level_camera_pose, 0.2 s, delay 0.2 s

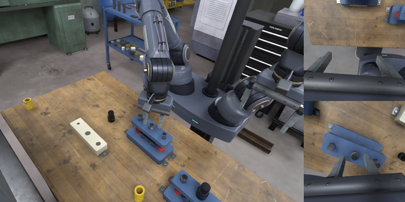R 50 510 481, 0 100 0, -96 0 26, 45. L 346 346 380, 0 100 0, -70 0 71, 110. Base. Camera 636, 6 64 76, 100 -9 0
R513627370500600500404500526045 L587586345500600500430500571110 B500500500

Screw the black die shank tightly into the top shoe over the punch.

R506618375499600499401499511045
